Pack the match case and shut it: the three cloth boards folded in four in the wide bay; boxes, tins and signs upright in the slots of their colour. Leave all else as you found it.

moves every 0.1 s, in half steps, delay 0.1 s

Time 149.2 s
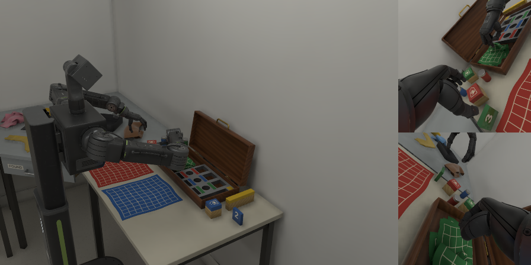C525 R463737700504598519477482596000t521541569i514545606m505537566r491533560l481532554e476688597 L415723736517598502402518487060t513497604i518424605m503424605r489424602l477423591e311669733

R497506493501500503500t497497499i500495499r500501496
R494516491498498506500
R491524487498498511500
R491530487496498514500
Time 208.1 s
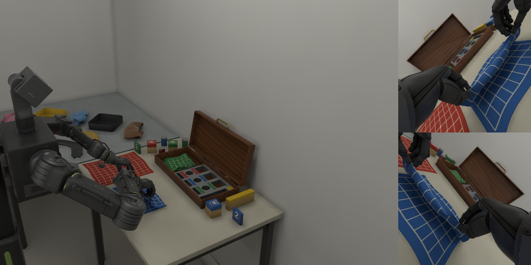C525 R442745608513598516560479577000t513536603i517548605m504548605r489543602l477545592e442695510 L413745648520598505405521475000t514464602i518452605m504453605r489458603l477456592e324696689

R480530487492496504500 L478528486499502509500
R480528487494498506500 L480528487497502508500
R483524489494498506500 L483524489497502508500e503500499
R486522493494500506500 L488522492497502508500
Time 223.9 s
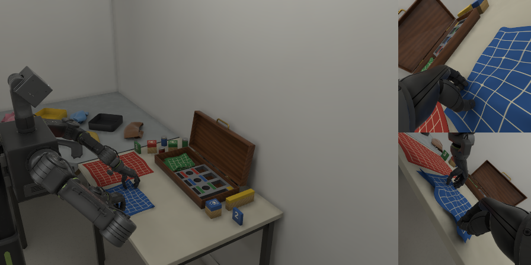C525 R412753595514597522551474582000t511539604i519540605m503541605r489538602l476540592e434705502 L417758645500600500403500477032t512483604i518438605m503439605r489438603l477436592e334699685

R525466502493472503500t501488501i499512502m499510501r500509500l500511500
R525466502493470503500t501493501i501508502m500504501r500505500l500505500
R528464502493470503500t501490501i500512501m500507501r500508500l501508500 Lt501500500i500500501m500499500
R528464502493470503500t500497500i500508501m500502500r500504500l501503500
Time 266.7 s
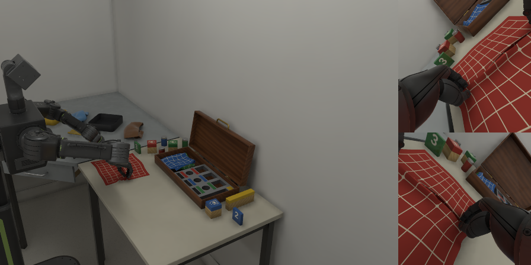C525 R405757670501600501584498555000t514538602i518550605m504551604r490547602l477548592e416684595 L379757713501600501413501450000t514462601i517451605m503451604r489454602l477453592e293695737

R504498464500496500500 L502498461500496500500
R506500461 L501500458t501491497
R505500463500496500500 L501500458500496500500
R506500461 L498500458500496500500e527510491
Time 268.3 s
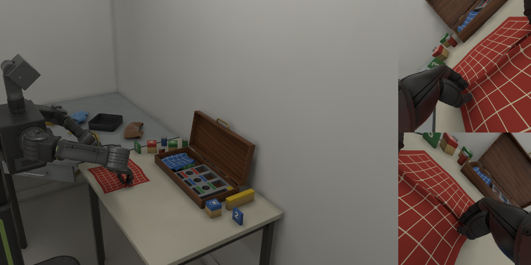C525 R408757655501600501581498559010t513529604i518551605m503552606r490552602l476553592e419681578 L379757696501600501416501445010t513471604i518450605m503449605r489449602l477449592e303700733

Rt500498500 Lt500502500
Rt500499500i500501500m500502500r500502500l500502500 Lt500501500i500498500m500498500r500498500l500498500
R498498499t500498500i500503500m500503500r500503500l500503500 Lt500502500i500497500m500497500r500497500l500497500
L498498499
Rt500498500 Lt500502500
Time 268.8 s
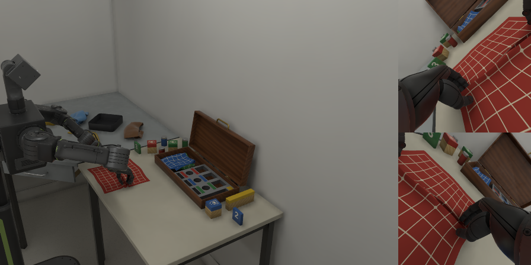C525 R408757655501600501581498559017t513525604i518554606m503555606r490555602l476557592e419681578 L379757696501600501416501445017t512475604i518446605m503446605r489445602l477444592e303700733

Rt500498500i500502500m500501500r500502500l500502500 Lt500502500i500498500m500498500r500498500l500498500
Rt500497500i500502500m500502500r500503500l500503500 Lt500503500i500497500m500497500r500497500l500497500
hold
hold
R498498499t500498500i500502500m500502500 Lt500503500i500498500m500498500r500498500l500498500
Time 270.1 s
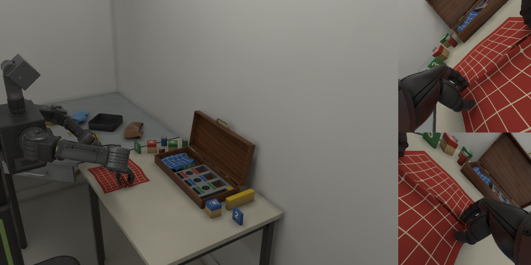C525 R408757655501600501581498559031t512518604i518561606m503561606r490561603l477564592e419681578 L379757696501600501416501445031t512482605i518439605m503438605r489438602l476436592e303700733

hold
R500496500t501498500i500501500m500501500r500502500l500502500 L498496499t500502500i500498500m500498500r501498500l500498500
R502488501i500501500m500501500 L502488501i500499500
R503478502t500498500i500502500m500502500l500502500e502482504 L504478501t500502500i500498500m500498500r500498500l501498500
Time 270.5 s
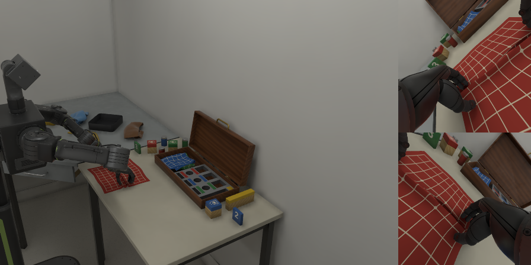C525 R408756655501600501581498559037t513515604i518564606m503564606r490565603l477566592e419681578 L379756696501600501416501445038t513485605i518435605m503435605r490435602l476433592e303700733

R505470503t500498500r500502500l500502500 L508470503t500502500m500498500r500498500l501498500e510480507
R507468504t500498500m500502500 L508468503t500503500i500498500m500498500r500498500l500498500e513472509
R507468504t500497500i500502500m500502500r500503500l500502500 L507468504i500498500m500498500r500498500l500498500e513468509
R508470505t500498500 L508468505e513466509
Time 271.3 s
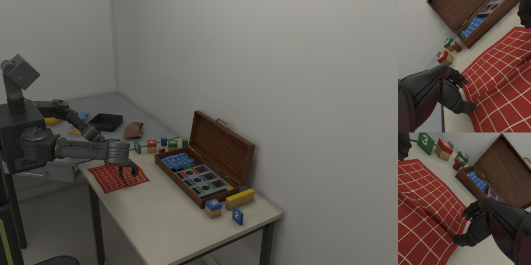C525 R413749658501600501581498559043t513511604i518567606m503567606r489568603l477569592e419675578 L385749699501600501416501446044t513489605i518433605m503433605r490432602l477430592e307693735

R542506530500502500500 L548506529500502500500
R541506529 L549506527500504500500
R542506527 L548506529
R541504529 L548504529
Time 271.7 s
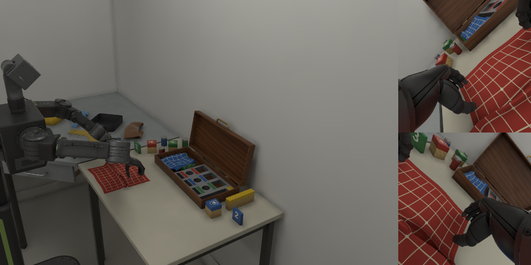C525 R420750663501600501581499558043t513511604i518567606m503567606r489568603l477569592e419675581 L393750704500600501415501447044t513489605i518433605m503433605r490432602l477430592e311692734

R542504530500502500500 L547504526500502500500
R539504528 L546504525
R528504519 L531504518501502498500
Re498500513
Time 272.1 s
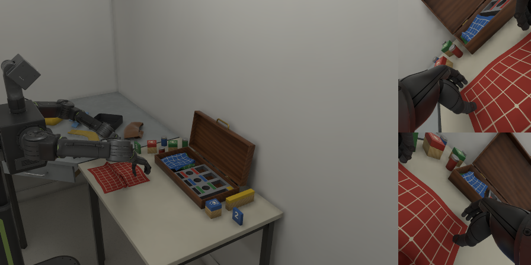C525 R427751668500600501582500558043t513511604i518567606m503567606r489568603l477569592e419676585 L401751708500600500415500448044t513489605i518433605m503433605r490432602l477430592e315692732

hold
L500498500
hold
hold
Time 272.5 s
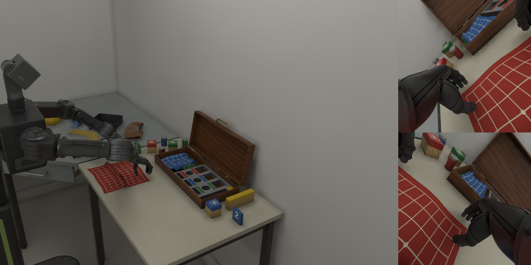C525 R428752669501600501582499558043t513511604i518567606m503567606r489568603l477569592e419676586 L402752709501600501414501448044t513489605i518433605m503433605r490432602l477430592e316692732

hold
hold
R497498501
L497500501
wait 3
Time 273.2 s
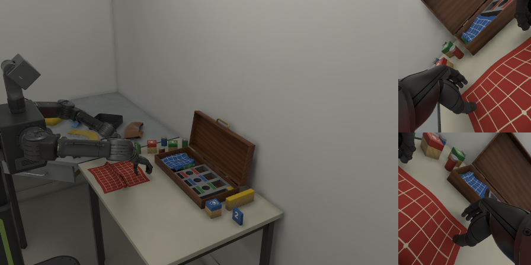C525 R428752669501600501582499558043t513511604i518567606m503567606r489568603l477569592e419676586 L402752709501600501414501448044t513489605i518433605m503433605r490432602l477430592e316692732

R502504501 L501504503
R503510502500502500500 L502510504500498500500
R503514502 L505514508
R503516502500504500500 L506516509500496500500
R505516503 L505516510
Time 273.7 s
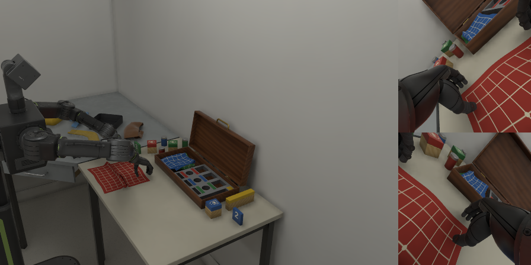C525 R429753669500600501582499557043t513511604i518567606m503567606r489568603l477569592e419677587 L403754710501600501415501448044t513489605i518433605m503433605r490432602l477430592e316693732

R505516503500504500500 L505516510500496500500
R503516502 L505514510e510502495
R503516502501504498500 L506514509500496500500e509498497
R502512501 L504512505e508502495
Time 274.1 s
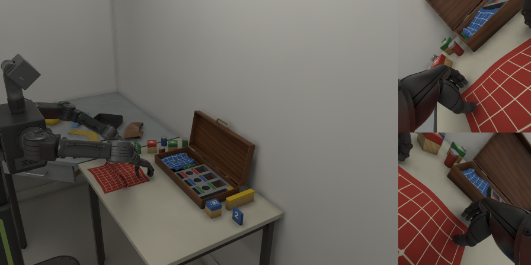C525 R430756670500600501583499555043t513511604i518567606m503567606r489568603l477569592e418679588 L404757712500600501416501446044t513489605i518433605m503433605r490432602l477430592e317694731

R500510500 L501508503
R498506499500500500500 L498506499
R498506499 L498504499
R498504499 L498504499
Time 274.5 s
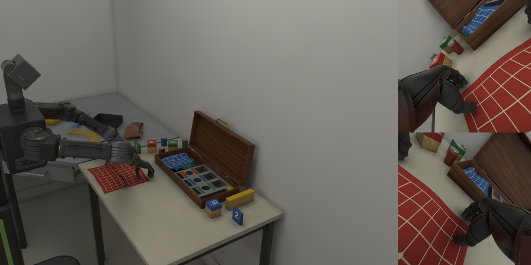C525 R430758670501600501584499555043t513511604i518567606m503567606r489568603l477569592e418680589 L404758713500600501416501445044t513489605i518433605m503433605r490432602l477430592e317694730

R498504499 L498504499
R498504499 L498504499
hold
hold
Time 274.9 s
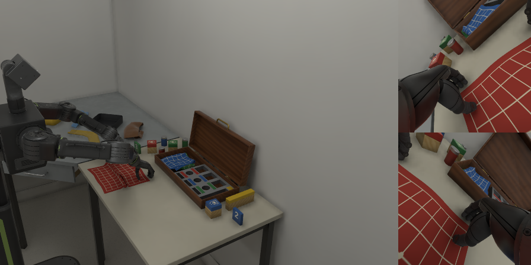C525 R430758670501600501584499555043t512511604i518567606m503567606r489568603l477569592e418680589 L404758713500600501416501445044t512488604i518433605m503433605r490432602l477430592e317694730

Rt500503500i499498500m500499500r500494500l500496500 Lt500497500i500501500m500501500r500505500l500505500
Rt501509499i499495499m501497499r500493500l500493500 Lt501491500i500504500m500502500r500506500l500506500
Rt501514498i499493499m501496499 Lt500496500m500504500r500503500l500503500
Rt501519497i500491499m500494499r500496499 Lt501494500m500502500r500503500l500503500
Rt501516497i500492499m500494499r500496500l500497500 Lt500499500m500502500r500499500l500499500
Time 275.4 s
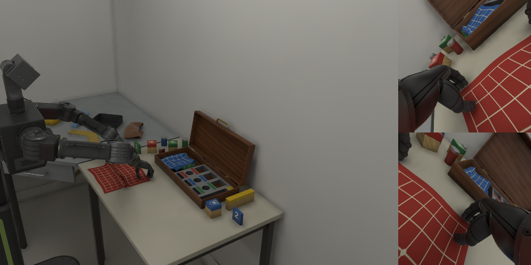C525 R430759670500600501584499555031t513520603i517561605m504564605r489562603l477563592e418681590 L404758713500600500416500445037t512485604i518436605m503435605r490437602l477435592e318694730

Rt501509498i500494499m500495499r500495500l500496500 Lt501495500i500503500r500504500l500504500
Rt500501501m500496500r500495500l500494500 Lt500499500i500501500r500499500l500499500
Rt499486503i500506501m500502501r500504500l500503500
Rr500504500l500504500 Lt500498500i500501500m500503500r500499500l500499500
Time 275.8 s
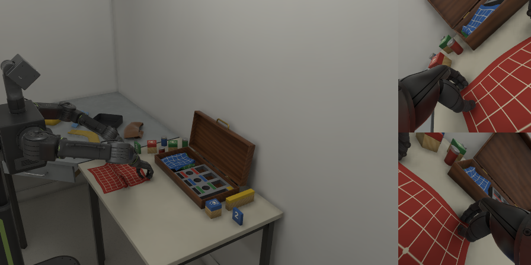C525 R430759670501600501584499555013t514531601i517555604m504559604r489557602l477559592e418681589 L404758713500600500416500445035t512484605i518438605m503436605r490439602l477437592e318694730

Rt499487502i501508502m500503501 Lt501493499i500504499m500501500r500505500l500505500
Rt499490502i501505501r500501500 Lt501487498i499507499m500503500
Rt500492501 Lt502481496i499510498m500504499r500505500l500505500
Rt500498501i500498500m500498500r500498500l500499500 Lt501484496m500505499r500503500l500503500
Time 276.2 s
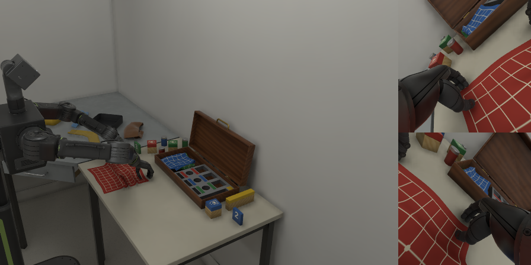C525 R430759670501600501584499555030t513520604i518563606m503561605r489561602l477563592e418681589 L404759713500600500416500445028t513480604i518441605m503438605r490441602l477440592e318694730

Rt500504500i500496500m500499500r500495500l500495500 Lt501488497i500507499m500505499r500504500l500504500
Rt501511498i499492498m500498499 Lt500498500i500503500r500504500l500504500
R499504497t502518496i499490498m500496499r500496500 Lt499503501i500501500r500504500l500504500
Rt501514497i500493498l500498500 Lt499504502i500500501m500501501r500503500l500503500
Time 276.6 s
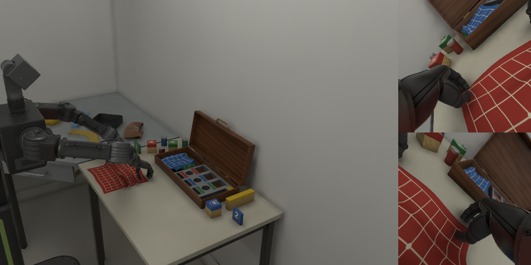C525 R430759670500600501584499555026t512521604i518560605m504560605r489557602l477559592e418680589 L404759713501600501416501445007t514465601i517449604m503444604r490446602l477444592e318694730

Rt499495502i500501501m500499501r500501500l500501500 Lt499505502i500499501m500500501r500501500l500501500
Rt499493502i500502501r500498500l500498500 Lt499507502i501496501r500497500l500497500
Rt500500501i500498500m500499500r500497500l500496500 Lt500508502i501494501m500499501r500495500l500495500
Rt501506498i500495499m500497499r500496500 Lt500508502
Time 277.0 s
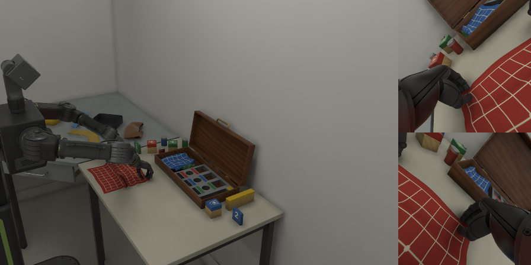C525 R430759670501600501584499555015t513529603i517555605m504557605r489556602l477558592e418681589 L404759713501600501416501445012t513470603i517448604m503444605r490447602l477446592e317694730

Rt500504499i500497499m500498499 Lt500508502i500496501
Rt500503499i500498500m500498500r500498500l500498500 Lt500504501i500500501m500501500r500501500l500501500
Rt500506498i500496499m500497500r500498500 Lt500496499i500503499m500502499r500506500l500506500
Rt501508497i500495499 Lt501488497i500507498m500504499
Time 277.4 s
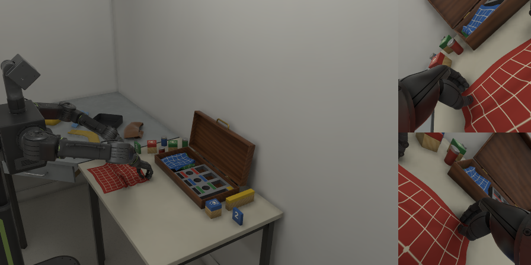C525 R430759670501600501584499555008t513533602i517552604m504555604r489552602l477554592e418681589 L404759713501600501416501445019t513475604i518443606m503444605r490443602l476442592e318694730

Rt501506498i500496499l500499500 Lt501485495i499509497m500504498
Rt500505499m500498500r500499500l500499500 Lt501488496
Rt500505498i500496499m500498499r500499500l500498500 Lt501492497i499505499m500503499r500502500l500501500
Rt500506498i500495499m500497499r500499500
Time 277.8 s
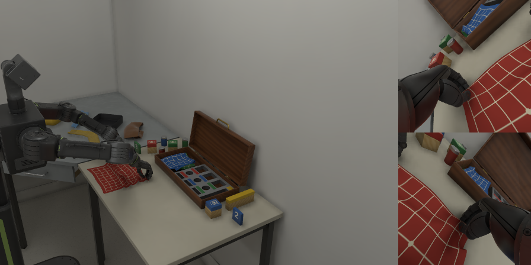C525 R430759670501600501584499555001t514537601i518550604m504553604r490550602l477552592e418681589 L404759713500600501416501445001t513463601i517450603m503448604r490449602l476448592e317694730

Rr500499500 Lt501495498i500504499l500501500
Rt500506498 Lt501494498i500505499m500502500r500501500l501502500
Ri499494498m500497499r500499500l500499500 Lr500501500
Rt501507497 Lt501493498m500502500
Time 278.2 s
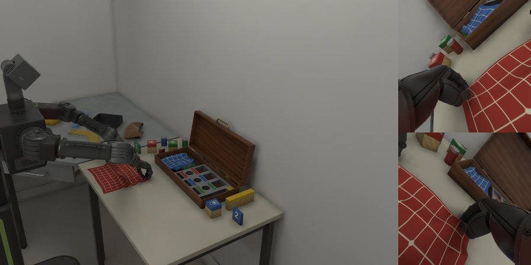C525 R430759670501600501584499555000t514538601i518550604m503552604r490549602l477551592e418681589 L404759713501600501416501445000t513462601i517451604m503449604r490451603l477449592e317694730

Rr500499500 Li500506498m500503499r500502500l500501500
Lt501492497l500501500
Lm500504499l500502500
Ri500493498l500499500 Li500507498
Lr500501500
hold
Rm500497499r500499500 Lt501491497
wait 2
Lt501491496i500508497m501504498r500501500l500501500
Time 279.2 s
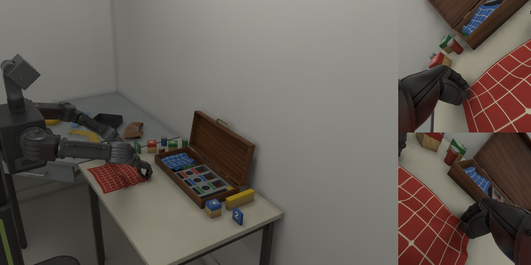C525 R430759670501600501584499555000t514538601i518550604m503551604r490547602l476549592e418681589 L404759713501600501416501445000t514462602i518450605m504450605r490455603l477453592e317694730

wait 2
R504496501 L504496501m500504499
R511490502 L512492500
R517486504t501508497 L516486501
R518482502m500497499 L518482502
R518482502e501486506 L516480501m500504498
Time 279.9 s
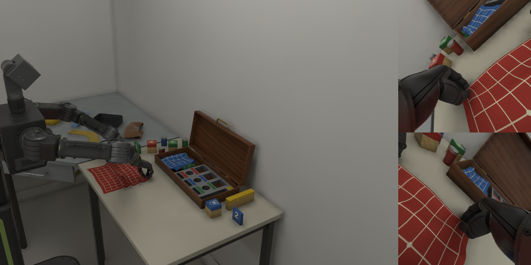C525 R432758671501600501584499555000t514538601i518549605m503551604r490547602l476549592e418680589 L406758713500600500416500445000t514462602i518450605m503451605r490455603l477453592e319694730

R518480502e501484506 L516480501
R521478504501498498500 L519478503501502498500
R524472504i500492498l500499500 L522474503502504497500
R527470503502496497500 L524470504
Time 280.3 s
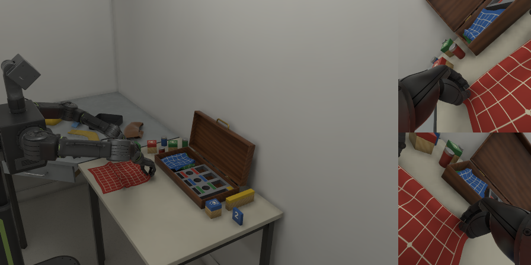C525 R435755671501600501584499555000t514538601i518550605m503551604r490547602l476549592e418678590 L409755714500600501416501445000t514462602i518450605m503451605r490455603l477453592e321693729

R527468503502496497500m500496499 L524468504502504497500
R527468503502496497500i499492497r500499500 L524468504502504497500
R527468503502496497500t500509496 L523468501502506497500
R528470501502496497500l501499500 L523468501
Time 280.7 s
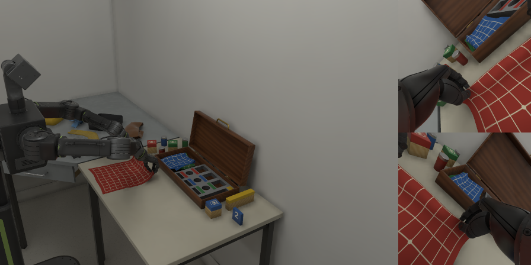C525 R440750672502600502582497557000t514538602i518549605m503550604r490547602l476548592e419675589 L413750714502600502415503447000t514462602i518451605m503451605r490455603l477453592e323691729

R528468501503496495500r500499500 L522468503502504497500
R519466500503496495500 L514466500502504494500
R506464499503494495500 L505464496503504492500e501482506
R498462496504494493500e503478485 L498462496503506492500
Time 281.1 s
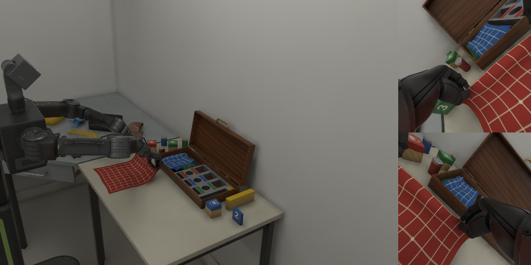C525 R445744673505600504581494559000t514538602i518549605m503550604r490545602l477547592e419672587 L417744715505600503414505450000t514462602i518451605m503451605r490455603l477453592e324688729

R496460495504496493500 L495460497504504493500
R494460494504496493500 L494460494504504493500
R494460494504496493500 L494460494504504493500
R494462494506496494500 L494462494504506493500
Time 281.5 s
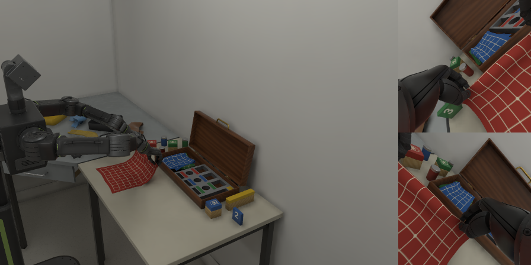C525 R444739672508600506579490561000t514538602i518549605m503550604r490545602l477547592e419669584 L417739714508600505413510452000t514462602i518451605m503451605r490455603l477453592e323686730

R494462494506496494500 L492464495504506493500
R488468492506496494500 L487468491503504492500
R480474487504494493500 L480474487503504492500
R475482484504494493500 L475480484503504492500
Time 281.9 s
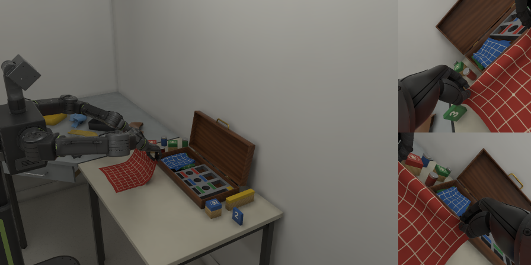C525 R443732671511599510577485562000t513538602i518549605m503550604r490545602l477547592e420667580 L416732713513599507412515455000t514462602i518451605m503451605r490455603l477453592e320684732

R472484481504496493500 L473484483504504493500
R472484481505496496500e500492478 L473484483504504493500
R473486483505496496500 L473486483502504494500
R482488488 L480488487
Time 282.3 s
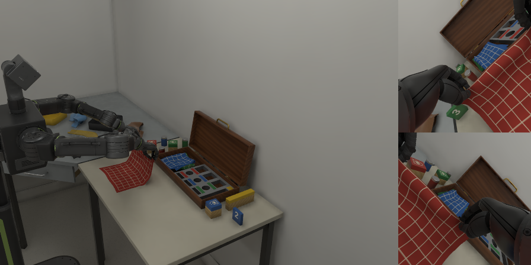C525 R440730669514598512575481564000t513538602i518549605m503550604r490545602l477547592e420666576 L413730711517598509412519457000t514462602i518451605m503451605r490455603l477453592e317684734

L487494494501502498500
hold
hold
hold
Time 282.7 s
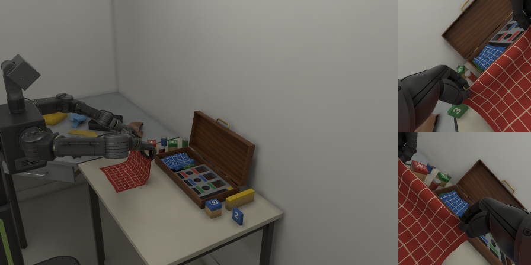C525 R438729668515598514574479564000t513538602i518549605m503550604r490545602l477547592e420666575 L410729710519598509411521458000t514462602i518451605m503451605r490455603l477453592e315684735

hold
hold
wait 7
R486504493502498497500 L489502495502502497500
R474508488503496495500 L478506490502504494500
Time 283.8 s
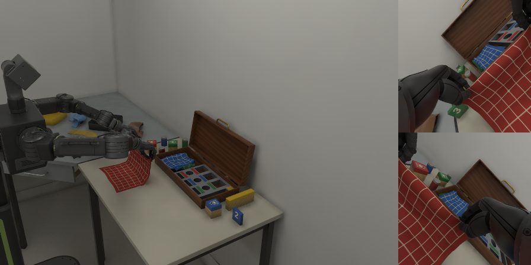C525 R438729668515598514574479564000t513538602i518549605m503550604r490545602l477547592e420666574 L410729710519598509411521459000t514462602i518451605m503451605r490455603l477453592e315684735

R463510483506494494500 L468510486503506492500e476506508
R462510482507494493500 L465510487503506492500
R459510483507494493500 L464510486503506492500
R460510484507494493500 L465512487503506492500
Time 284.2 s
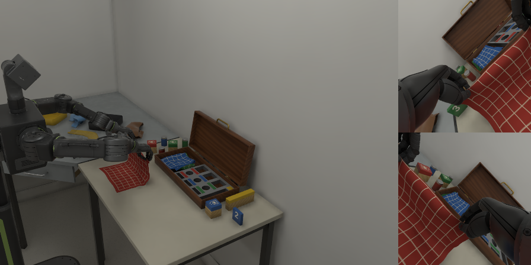C525 R433730666518597517571475566000t513538602i518549605m503550604r490545602l477547592e420668572 L406730708523597510411525461000t514462602i518451605m503451605r490455603l477453592e312685736

R460510484506494494500 L464512486503506492500
R462512482506494494500 L464512486504506491500
R463516480507494493500e497518486 L464514482504506491500
R462520478507496493500 L464520479504504491500
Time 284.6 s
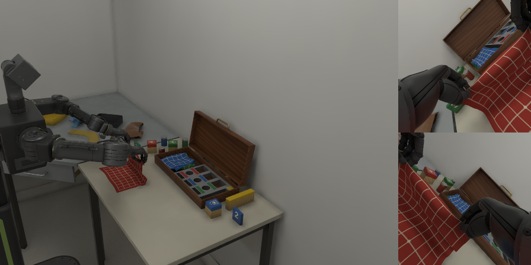C525 R427732663521595521568470567000t513538601i518549605m503550604r490545602l477547592e419671568 L401732706527596511411529465000t514462602i518451605m503451605r490455603l477453592e306687737

R462524478508496491500 L465524477505504489500
R463526476508496491500 L462526478505504489500
R465526477508494491500 L462526478505506489500
R465526477510494492500 L463526476503506488500
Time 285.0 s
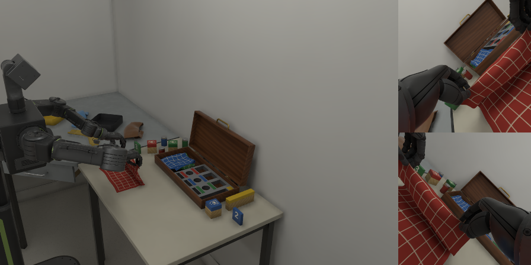C525 R421736660525593526565464567000t513538601i518549605m503550604r490545602l477547592e419675566 L396736703533593512412536468000t514462602i518451605m503451605r490455603l477453592e302691737

R463528476510496492500 L465526477503504488500e475522498
R463528476509496494500 L465528477503504488500
R468528479507496493500 L468528479
R473526483506498494500 L473526483503502492500
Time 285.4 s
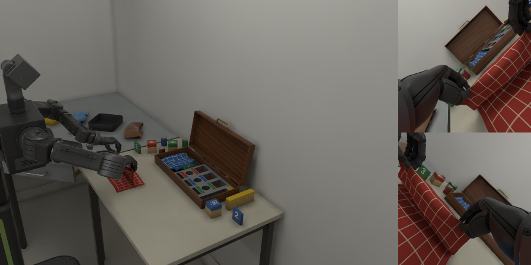C525 R416740656528591532561458567000t513538601i518549605m503550604r490545602l477547592e417681562 L390740699540591513414542471000t514462602i518451605m503451605r490455603l477453592e297695737

R478526486e494522501 L477526485
R481526485505500496500e496520499 L480526487502500494500
R480526487505500496500 L480526487502500494500
R478526486505500496500 L479526489502500494500
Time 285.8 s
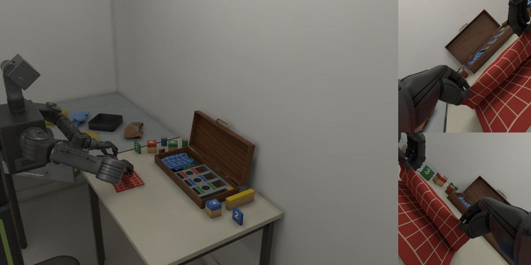C525 R412745654531589535559453566000t513538601i518549605m503550604r490545602l477547592e416686561 L386745696544589514416546472000t514462602i518451605m503451605r490455603l477453592e294699735

R478526486505500496500 L477526487502500494500
R478526486503500495500e488532492 L478526486502500494500
R482522488502500497500e488532490 L482522488
R487518491e488528490 L487518491
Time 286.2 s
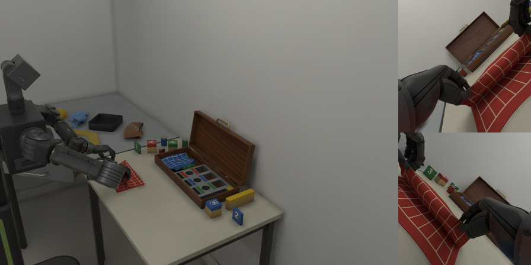C525 R408749652533587537558450565000t513538601i518549605m503550604r490545602l477547592e414691560 L383749694547587515417549473000t514462602i518451605m503451605r490455603l477453592e292703734

R490516493 L488516492
R490514493 L490514493
R490514493 L490514493
R490512493 L490514493
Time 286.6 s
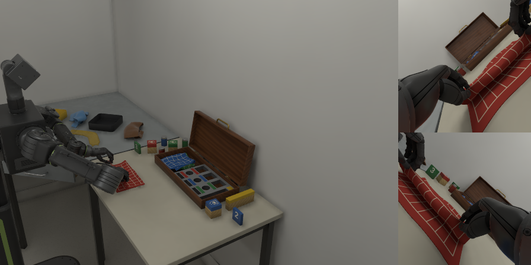C525 R407752651533587537558450564000t513538601i518549605m503550604r490545602l477547592e413694559 L381752693547587515418550473000t514462602i518451605m503451605r490455603l477453592e291704733

hold
L495502497
R497500498t501505498i500494498m501497499r500501500l500501500 L497498498t500495498i499506498m500503499r500499500l500499500
R497498498t500496501i500500499m501500500r500505500l499505500 Lt499504501i499501500m500499500r500495500l500495500
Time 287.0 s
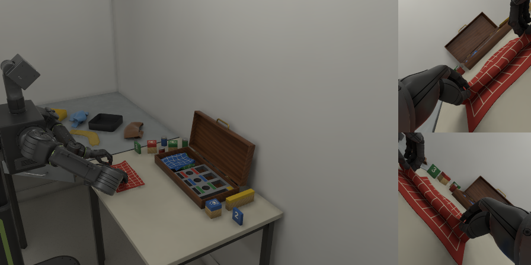C525 R406754650533587537558450564000t513538601i518549605m503550604r490545602l477547592e413695559 L380754693547587515418550473000t514462602i518451605m503451605r490455603l477453592e290705733

R497496498t500489503i500503500m500502501r500507500l500505500 L497496498t499511503i499498501m500497501r500493500
Rt500488503i500504501m500503501r500507500l500506500 Lt499512503i500497501m500496501l500495500
R497496498t500489502i500506501m500504501r500506500l500506500 L497496498t499511502i500495501m500495501r500494500l500494500
R497496498t500495500i500503500r500503500 Lt500504500i500498500m500498500r500498500l500497500
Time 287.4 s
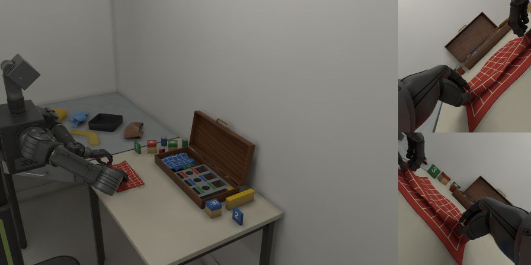C525 R406753650533587537558450564012t513528604i518552605m503552605r490552602l477553592e413695559 L380753692547587515418550473011t513472605i518449605m503448605r490448602l477448592e290705733

R497496498t500496500i500504500m500504500r500504500l500505500 L497496498t500504500i500496500m500496500r500496500l500495500
Rt500498500i500502500m500502500r500502500l500502500 Lt500501500i500499500m500499500r500499500l500498500
R498496499t500496500i500504500m500504500r500504500l500504500 L497496498t500505500i500495500m500495500r500495500l500495500
R498496499 L498496499
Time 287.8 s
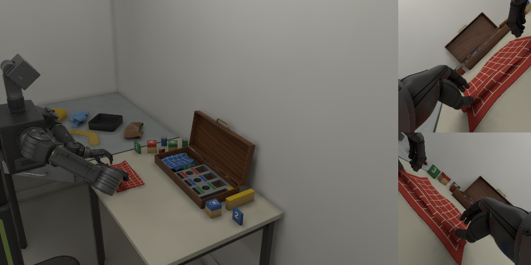C525 R405753650533587537558450564020t513524604i518556605m503556605r490556602l477558592e413695559 L379753692547587515418550473019t513476605i518445606m503445606r490445602l477443592e290705733

L498496499
hold
hold
hold
